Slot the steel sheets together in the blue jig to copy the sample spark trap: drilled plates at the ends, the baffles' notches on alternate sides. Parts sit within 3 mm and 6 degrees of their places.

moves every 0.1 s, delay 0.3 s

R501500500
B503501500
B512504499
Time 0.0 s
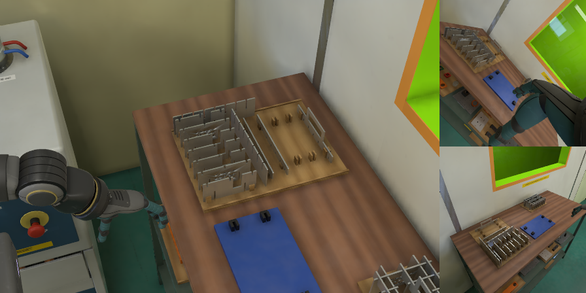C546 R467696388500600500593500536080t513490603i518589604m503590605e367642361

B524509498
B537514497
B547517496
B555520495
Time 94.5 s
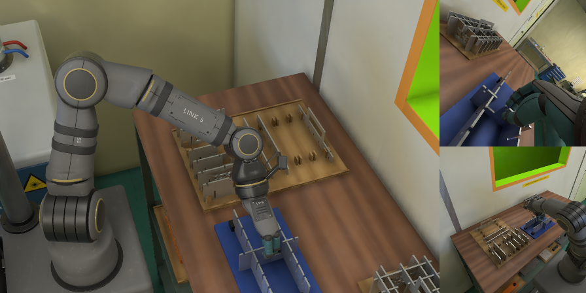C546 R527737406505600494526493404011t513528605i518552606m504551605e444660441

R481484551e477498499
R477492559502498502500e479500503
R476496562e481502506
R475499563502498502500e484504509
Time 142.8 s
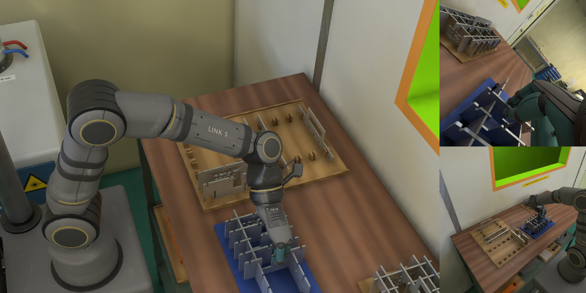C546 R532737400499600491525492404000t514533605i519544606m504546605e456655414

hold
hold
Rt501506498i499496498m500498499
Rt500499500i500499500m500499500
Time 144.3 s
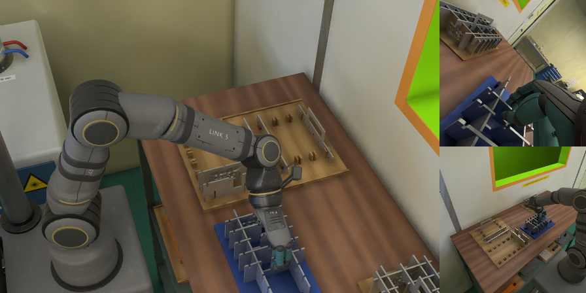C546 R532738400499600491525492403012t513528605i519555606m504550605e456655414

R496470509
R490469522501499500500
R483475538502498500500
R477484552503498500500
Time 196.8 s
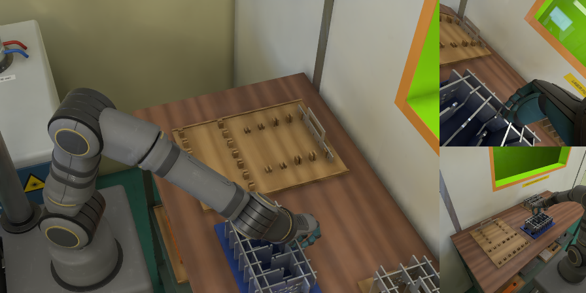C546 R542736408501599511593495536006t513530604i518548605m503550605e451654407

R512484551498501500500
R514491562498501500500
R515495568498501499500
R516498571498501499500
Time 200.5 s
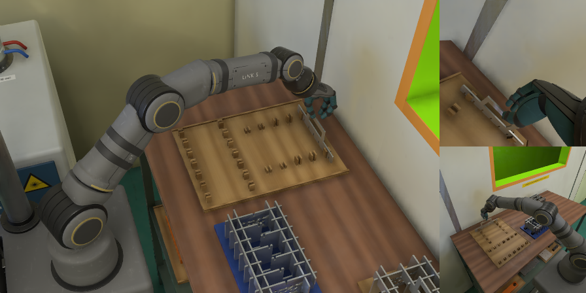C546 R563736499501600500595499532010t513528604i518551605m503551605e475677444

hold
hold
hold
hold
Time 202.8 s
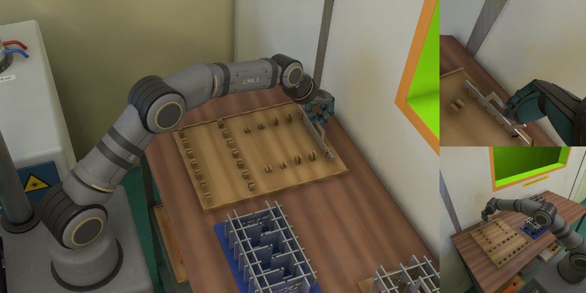C546 R563739499500600500595499533000t513533604i518544606m504545605e475677444

R500476499
R500479499
R500486499
hold
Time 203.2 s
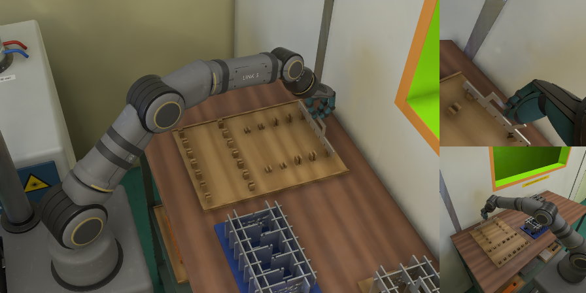C546 R563734499500600500595499532000t513533604i518544606m504545605e474676443

hold
hold
hold
R500490498
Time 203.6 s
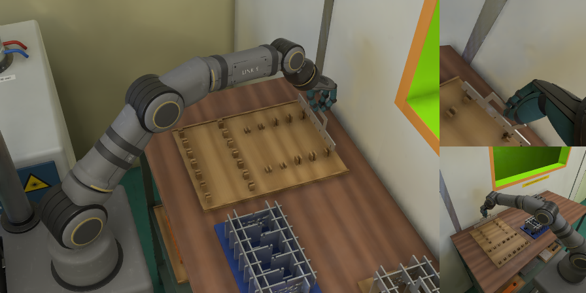C546 R563729499501600500595499533000t513533604i518544606m504545605e474676443

R499481495
R495471486
R491467475
R485471459
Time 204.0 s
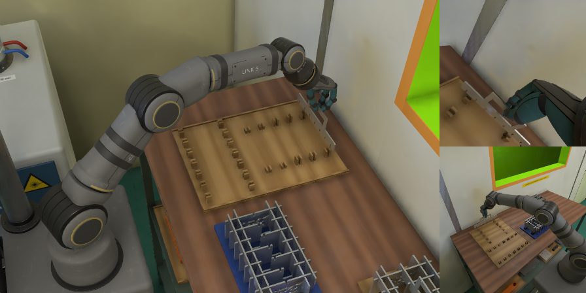C546 R563729499500600500595500533000t513533604i518544606m504545605e474676443

R480477445
R476486435501500499500
R474492431
R474497429
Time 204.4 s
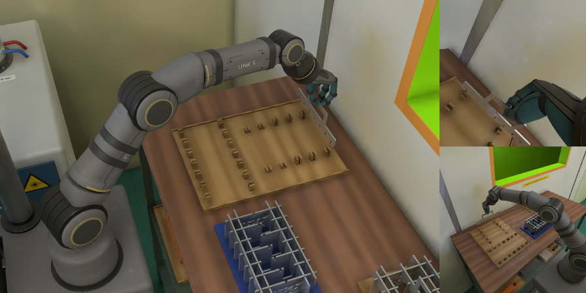C546 R560720493501600501595499533000t513533604i518544606m504545605e471670438

R474499429
R474500429500500500500
R474500429
R474500429500501500500
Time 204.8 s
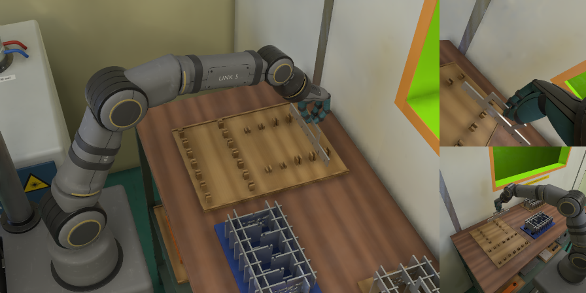C546 R553717473502600502594497533000t513533604i518544606m504545605e459658426

R474499429501501500500
R474499429
R474499429501500499500
R474500429
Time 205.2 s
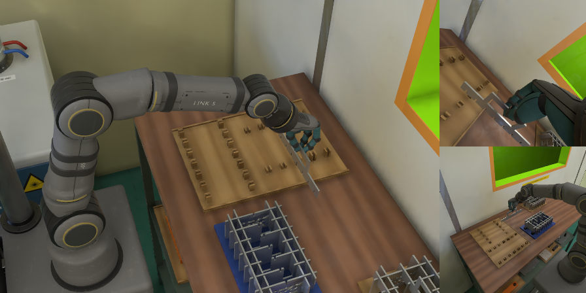C546 R545717452503600502594497533000t513533604i518544606m504545605e448653416

R475501430
R476502435500500500500
R479505442
R483509454500500500500
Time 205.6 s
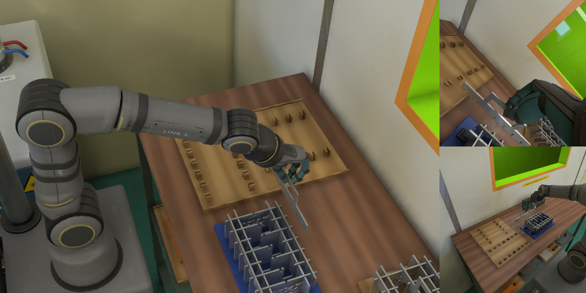C546 R537717430504600503595495532000t513533604i518544606m504545605e436652409

R488513466m500497499
R493511480
hold
hold
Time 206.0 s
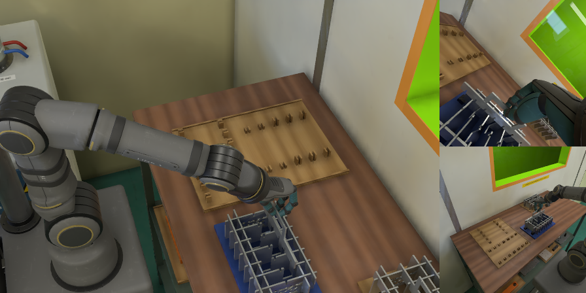C546 R530718412504600503595495532000t513533604i518544606m504545605e429652406

hold
hold
hold
hold
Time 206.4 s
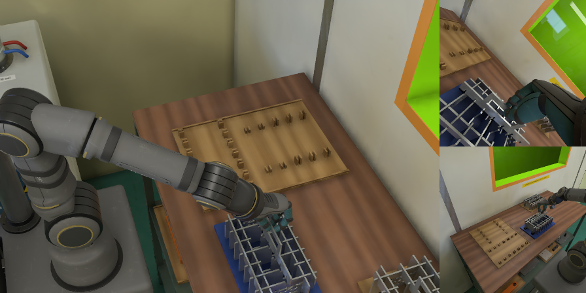C546 R528721407504600504595495532000t513533604i518544606m504545605e429652405

R501500500
R502500501
hold
hold
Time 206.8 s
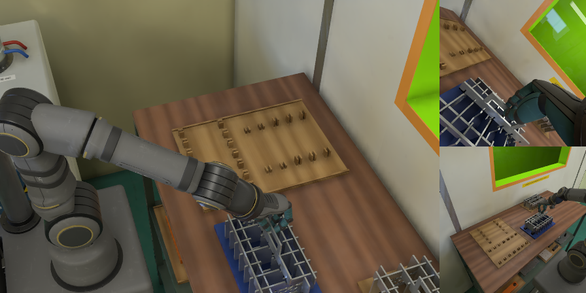C546 R528721407504600503595495532000t513533604i518544606m504545605e429652405

hold
hold
R500501499500501498500
R499502499499502497500
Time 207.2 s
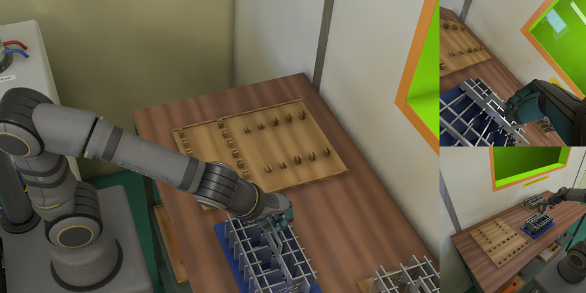C546 R528721407504600503595495532000t513533604i518544606m504545605e429652405

R499504499
R500505499
R500506500500501499500
R501506500
R500506500
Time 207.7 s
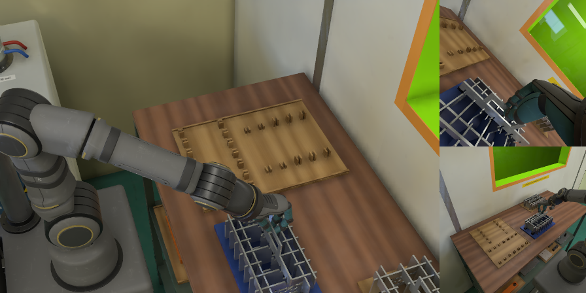C546 R528722407507600503595493531000t513533604i518544606m504545605e428652405

R500506500
hold
hold
hold
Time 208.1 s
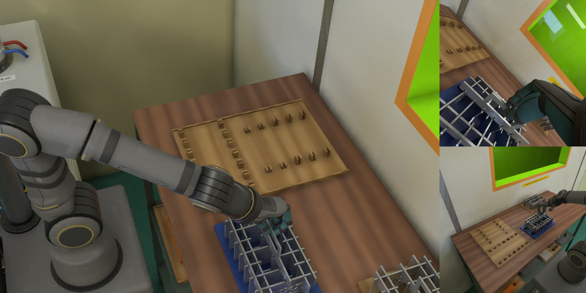C546 R528723407508600503595492530000t513533604i518544606m504545605e428652405

hold
R501501500
R501503500
R501506500
R501508500
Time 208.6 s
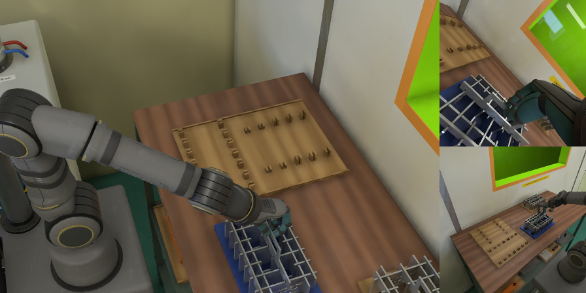C546 R528725407508600503595492530000t513533604i518544606m504545605e428652405

R501508500
R501507500
R501504499499499500500
hold
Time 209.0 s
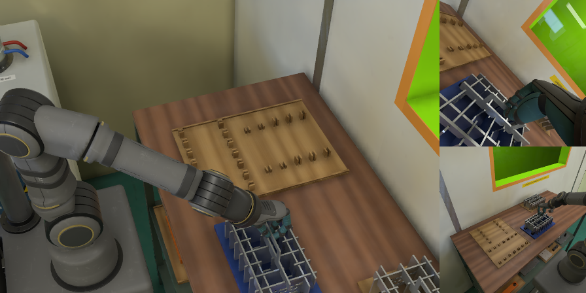C546 R528726407508600503595492530000t513533604i518544606m504545605e429652405

hold
R500500500
hold
hold
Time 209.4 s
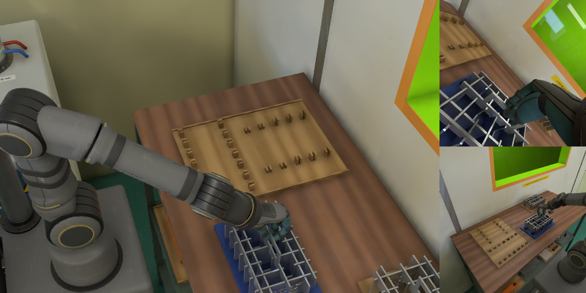C546 R528728407508600502595492531000t513533604i518544606m504545605e430652405

hold
R501500500t501505499i499496499m500498499
Rt500501500i500499500m500499500
Rt500499500i500501500m500501500
Rt500499500i500502500m500502500
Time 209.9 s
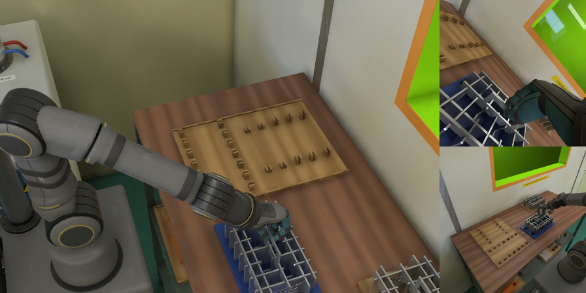C546 R528728407508600502595492531000t513533604i518545606m504545605e430652405

Rt500498500i500503500m500503500
Rt500497500i500503500m500503500
Rt500492500i500509500m500508500
Rt500487500i500514500m500513500
Rt500483500i500518500m500516500
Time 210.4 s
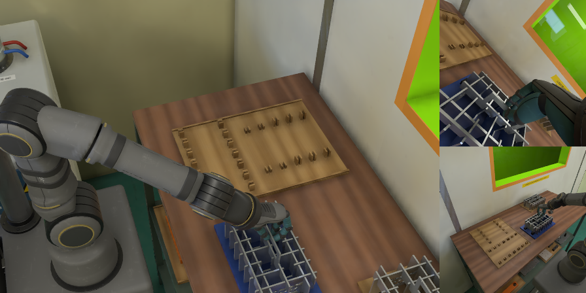C546 R528728407508600502595492531003t513531605i518547606m504548606e430652405

Rt500481500i500519500m500517500
Rt500487500m500513500
hold
hold
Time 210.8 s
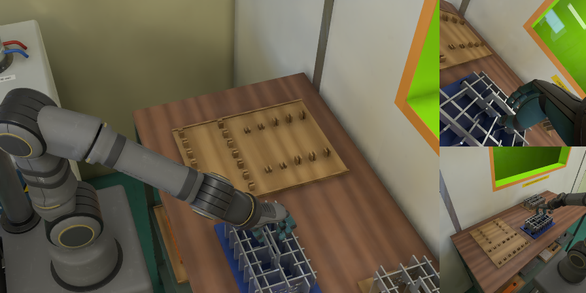C546 R528728407508600502595492531037t513515605i518565606m504564606e430652405

hold
Rt500499500
hold
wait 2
R501496500
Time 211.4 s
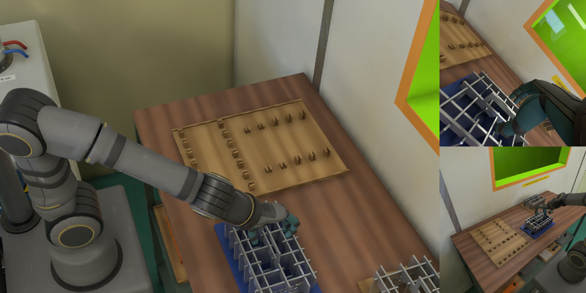C546 R528728407508600502595492531053t513506605i518572606m504572606e430652405

R501487500
R501475500
R500462499
R499450499
R497440498
R490439496
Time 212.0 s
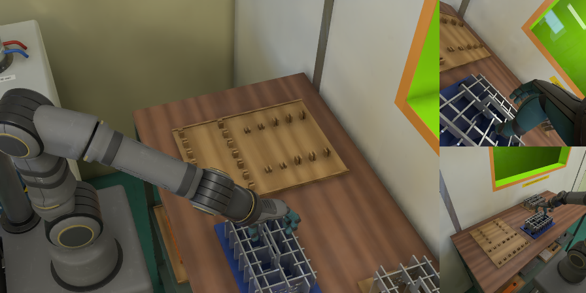C546 R528724407508600502595492531053t513506605i518572606m504572606e429652405

R480448493
R471463490
R469478489
R473490491
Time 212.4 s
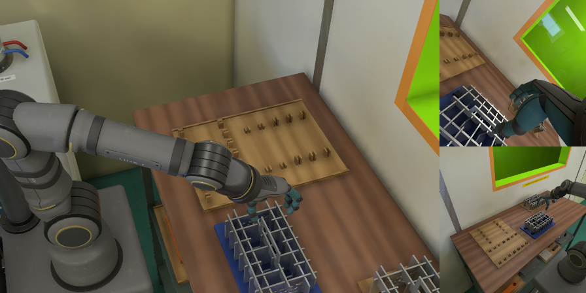C546 R526705406508600502595492531053t513506605i518572606m504572606e421653405

R483497494
R492499497
hold
hold
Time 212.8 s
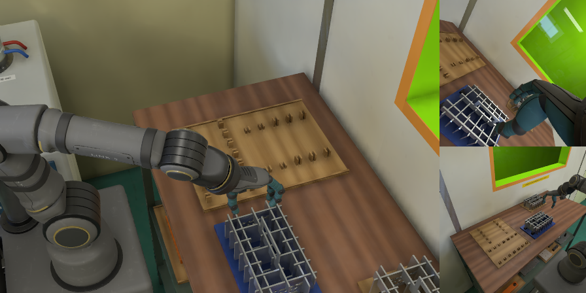C546 R518699403508600502595492531053t513506605i518572606m504572606e414655404

hold
hold
hold
hold
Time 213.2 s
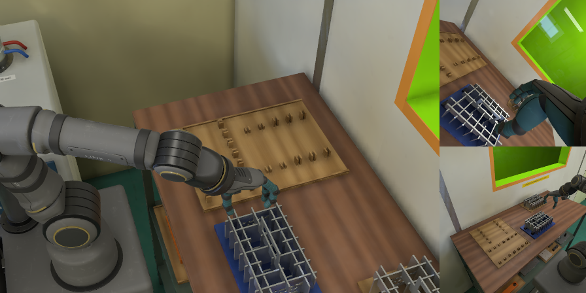C546 R516699403508600502595492531053t513506605i518572606m504572606e412656404

hold
hold
hold
hold
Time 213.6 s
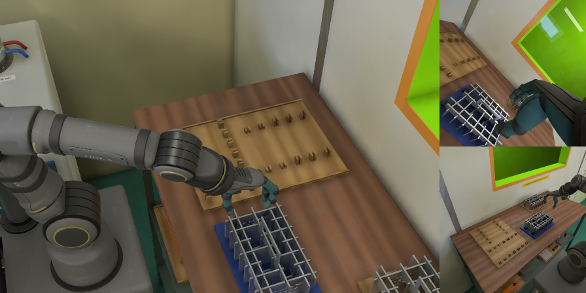C546 R516699403508600502595492531053t513506605i518572606m504572606e412656404

hold
hold
hold
hold
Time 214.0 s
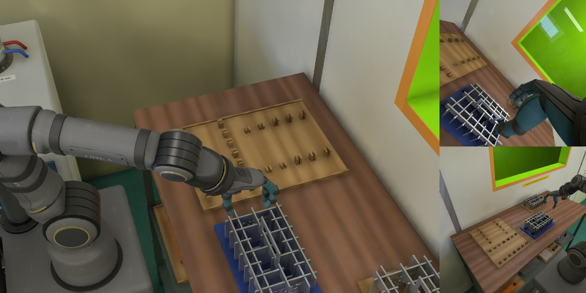C546 R516699403508600502595492531053t513506605i518572606m504572606e412656404

done
